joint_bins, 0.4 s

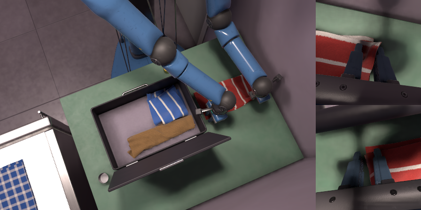R joints -39 44 25 -8 -72 -50, 532 105 21, 5 -14 -99, -100 -3 -5, 22. L joints 10 15 73 -16 -86 -98, 519 355 20, 0 27 -96, 100 2 0, 24. Torso joints 738. Base. Camera 674 -210 1339, -21 8 -97, 37 93 0

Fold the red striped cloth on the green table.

129 135 114 121 143 132 67 127 137 114 128 132 130 64 128 128 128 128
